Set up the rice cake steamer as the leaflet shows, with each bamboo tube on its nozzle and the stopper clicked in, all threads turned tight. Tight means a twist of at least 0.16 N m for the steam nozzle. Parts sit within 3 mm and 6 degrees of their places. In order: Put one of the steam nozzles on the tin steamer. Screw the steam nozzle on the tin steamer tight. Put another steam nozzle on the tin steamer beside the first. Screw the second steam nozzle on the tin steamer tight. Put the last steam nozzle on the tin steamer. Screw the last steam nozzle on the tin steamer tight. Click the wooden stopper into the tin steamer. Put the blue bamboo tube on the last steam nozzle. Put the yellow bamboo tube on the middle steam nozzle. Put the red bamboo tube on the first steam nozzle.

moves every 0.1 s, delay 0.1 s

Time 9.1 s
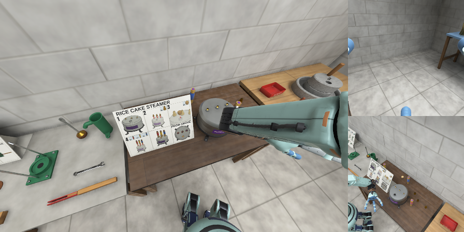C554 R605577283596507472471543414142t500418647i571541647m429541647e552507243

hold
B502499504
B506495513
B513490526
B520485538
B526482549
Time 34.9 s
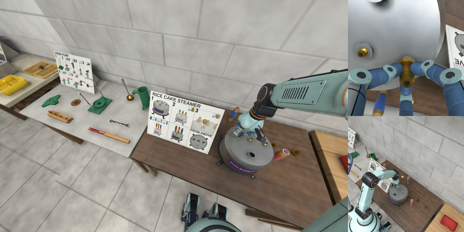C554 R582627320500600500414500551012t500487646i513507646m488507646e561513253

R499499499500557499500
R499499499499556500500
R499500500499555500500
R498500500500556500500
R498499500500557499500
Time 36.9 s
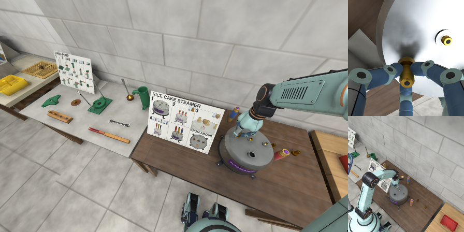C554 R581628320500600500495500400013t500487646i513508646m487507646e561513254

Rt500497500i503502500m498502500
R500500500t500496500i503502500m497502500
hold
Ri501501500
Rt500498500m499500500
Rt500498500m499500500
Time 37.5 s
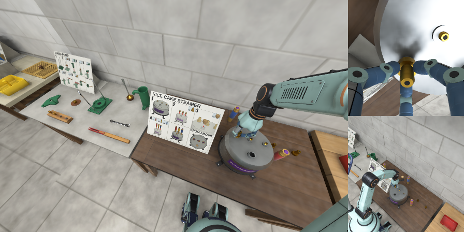C554 R581628320500600500491500400022t500481646i517510646m484510646e561513254

Ri501500500
Rm499501500
Rt500499500
hold
R500500500500496500500t500493500i505503500m494503500
R500500500500477500500t500492500i507504500m493504500
R500500500500457500500
R500500500500448500500
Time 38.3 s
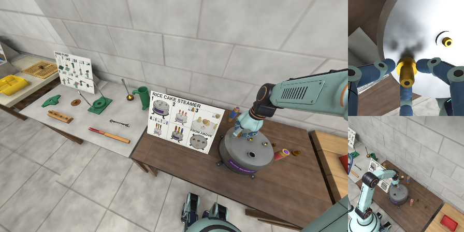C554 R581628320500600500514500401036t500473646i522513646m478513646e561513254

R500500500500446500500
R500500500500446501500
R500500500500445501500
R500500500501445501500
R499500500501446500500
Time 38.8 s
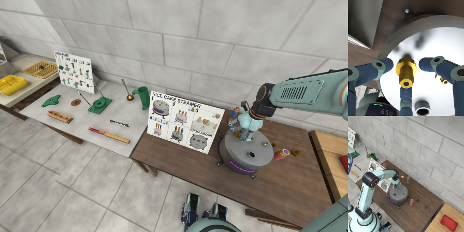C554 R581628320500600500592500460040t500472646i524514646m476514646e561513254

R500500499500447500500
R500500499500446500500
R500500500500445501500
R500500500500445501500
R501500500500446501500
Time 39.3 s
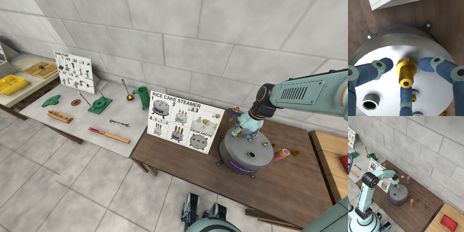C554 R581628320500600500588500548040t500472646i525514646m476514646e561513253

R500501500500450500500
R500504500500469500500
R500508499500489500500t500504500i496498500m504498500
R500508499
R500506499t500504500i496498500m504498500
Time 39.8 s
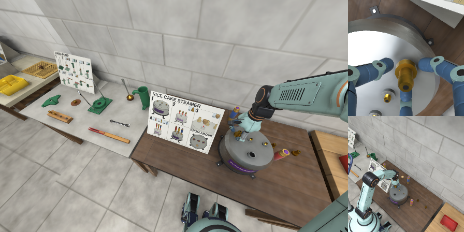C554 R581630320500600500538500593037t500474646i523513646m477514646e561513254

R500503500t500504500i496498500m504498500
Rt500504500i496498500m504498500
Rt500504500i496498500m501499500
R500500500500504500500t500504500i501500500m499500500
R500500500500522500500t500504498i493496497m507496497
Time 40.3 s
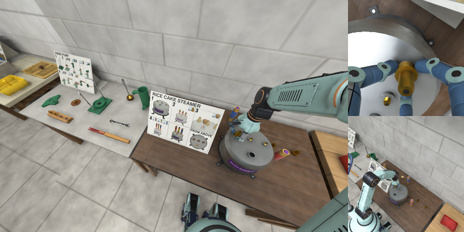C554 R581631320500600500538500593028t500479646i520511647m480512647e561514255

R500500500500543500500t500516492i478488487m522487487
R500500500500553500500t500526485i466481476m534479476
R499500500500554499500t500529482i464480471m536478471
R499499500500555499500i465480472m535478472
R499499500500555500500
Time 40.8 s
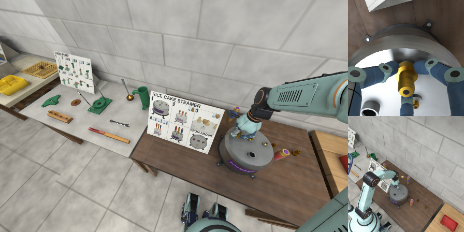C554 R581631320500600500594500534023t500481645i517510646m483512646e561514255

R500499500500554500500
R500499500499554500500m533477472
R500499500499555500500
R500499500500553499500
R500499500500543499500
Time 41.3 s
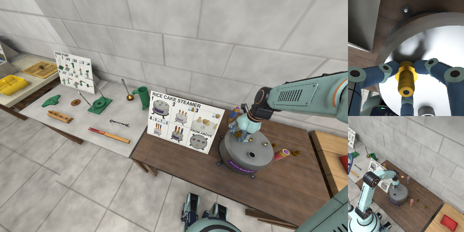C554 R581631320499600499578500438023t500481645i518509646m484512645e561514255

R500498501500532500500i464482472m532476473
R501498501500527500500i462484472m530474473
R501499501500524499500
R501499501500516499500i460487472m528474474
R502499501500506500500
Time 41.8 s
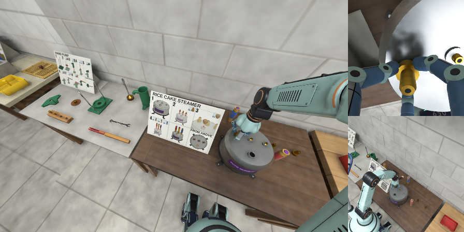C554 R581631320500600500537500407023t500481645i521506646m486511645e561514255

hold
Ri459488472m528476475
Rt500522488i467487480m524483483
Rt500508497i487496496m509493496
Rt500499500i501500500m499501500
Rt500497500i502502500m497501500
Rt500497499i502502499m497501499
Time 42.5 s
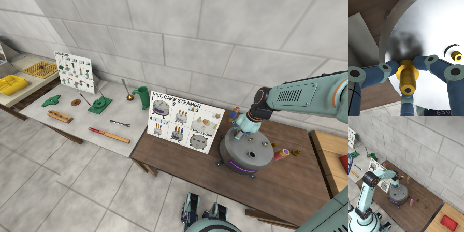C554 R581631320500600500533500405027t500479646i523507647m484512646e561514255

R501500500m499500499
hold
hold
R500499500
R500493500
R501484500t500499500i501500500m500501500
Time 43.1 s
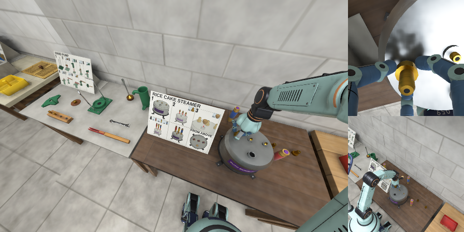C554 R581631320500600500532500405031t500477645i524509646m481513645e561514255

R504470500501499500500
R511461501502497499500t500498501i500502501m497501501
R529466502508488495500t500498501i499503501m496500501
R546479503514479491500t500497501i499504500m496500501
R556495502515473487500i499503500
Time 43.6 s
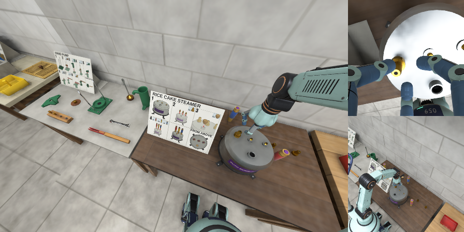C554 R591615321504599509544506411035t500475646i524511647m479513646e560509246

R557508502513469484500
R558516503506467484500
R558520503499468485500m499500500
R558525503495468486500
R557528503493467486500
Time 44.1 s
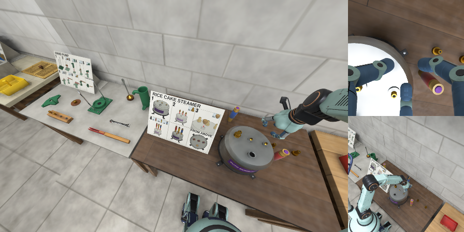C554 R622620323517595527587498450037t500473646i523513646m477513646e566511247

R554533502491467488500
R549537500488468492500
R543542499484468500500
R537545499481469507500
R530546498482475509500
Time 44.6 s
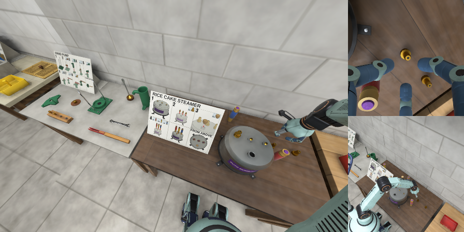C554 R648640323513598515598486511038t500473646i523513646m477513646e586526261

R522543497487482509500
R514532497493490506500
R507521497497496502500
R502510499
hold
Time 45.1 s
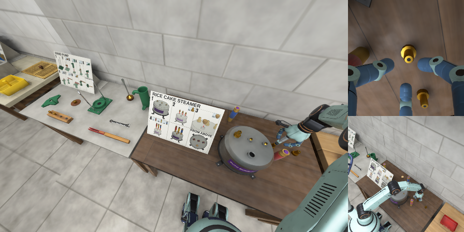C554 R656657320500600499593501536038t500473646i523513646m477513646e601547272

hold
R500500500
R500502500
R501514501
R502526503
R502525503
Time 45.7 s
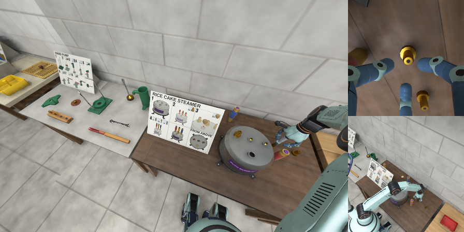C554 R657660321500600500594500535038t500473646i523513646m477513646e602549273

R500517501501500500500
R499513500
R500512500t500504500i496498500m504498500
R501509500
R500506500i496498500
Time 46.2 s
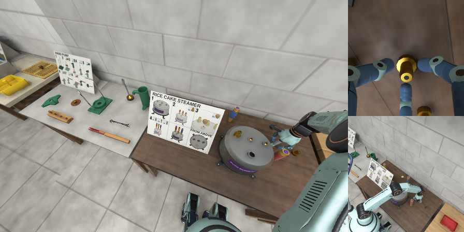C554 R657670321500600500594500535037t500474646i523513647m477513646e605555275

R500503500t500504500i496498500m504498500
Rt500504500i496498500m504498500
Ri496498500m504498500
Rt500504500i496498500m504498500
Rt500504500i496498500m504498500
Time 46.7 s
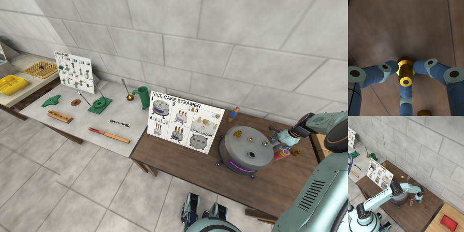C554 R657672321500600500594500535024t500480646i518510647m483510646e605556275

Ri496498500m504497500
Rt500504500i496497500m504497500
Rt500501500i498499499m501499499
Rt500505497i492495495m508495495
Rt500511494i485491490m515491490
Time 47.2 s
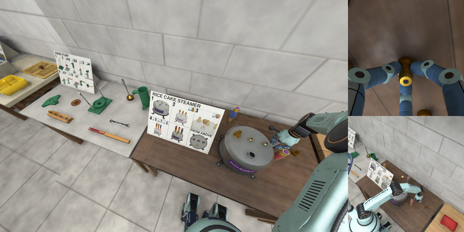C554 R657671321500600500594500535016t500484647i514508647m486508647e605556275

R500499500t500514492i481489488m519489488
R500493500i483490489m518490489
R499484501500497499500
R497470504503488496500t500513494
R495460508506477493500
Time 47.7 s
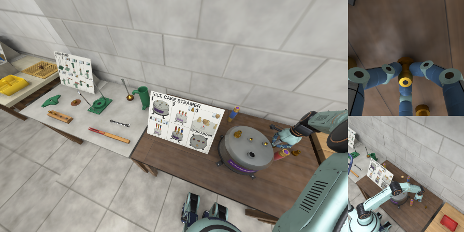C554 R657667322501600501592499539013t500485645i512507646m487507646e604554274

R494460509508467489500
R493464509508460485500
R490468507506457483500
R486469505503455483500
R483470503499455484500
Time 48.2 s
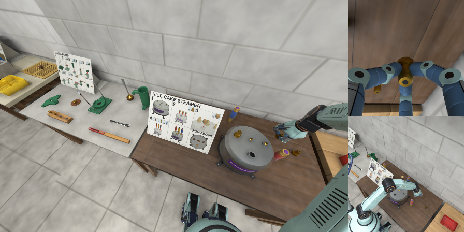C554 R654648327517597518551475582013t500485646i512507646m487507646e593535267

R480471501495455485500
R477473499492455487500
R475474498490454489500
R475476496490455489500
R473477495490454489500
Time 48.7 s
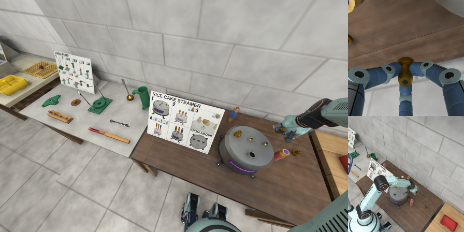C554 R641632327522594527458484589013t500485646i512507646m487507646e581522259

R471479494490454489500
R471481493490454489500
R470483492490454489500
R469485492489455491500
R469487491487455494500
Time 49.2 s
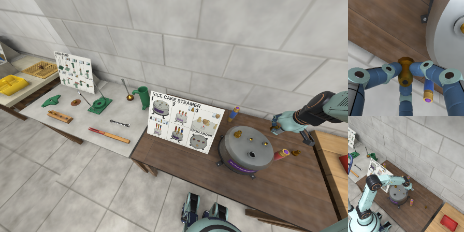C554 R625621323519594527404511526013t500485646i512507646m487507646e570513250

R470488491485454497500
R470490491484455500500
R469491491483456502500
R466492490485460504500
R464493489487466505500
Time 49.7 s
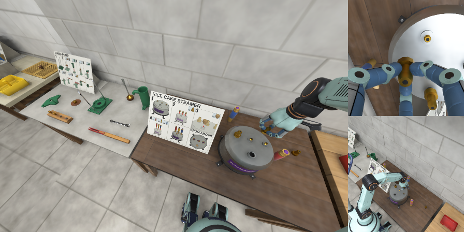C554 R608616318505599509418510444013t500485646i512507646m487507646e565511247

R471495490492478503500
R481497493497490502500
R490499497
R497500499499500501500t500514493i484490490m518491490
R500500500
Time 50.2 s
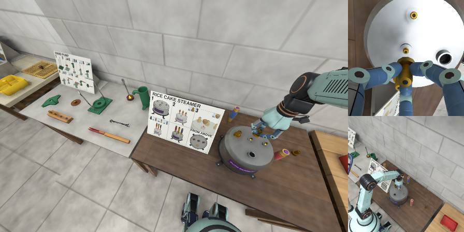C554 R596614314500600501437500423013t500485646i512507646m487507646e562509245

hold
R500501500
R502508500
R503516501
R503520501
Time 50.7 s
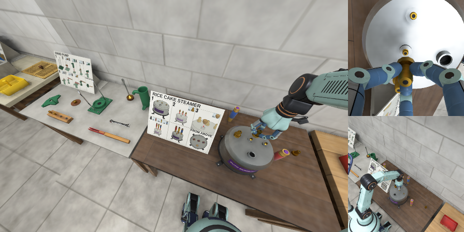C554 R597615314500600500436500423013t500485646i512507646m487507646e562510247

R502519500
R502517500501501499500
R501514500
R500510499500500500500
R500506500
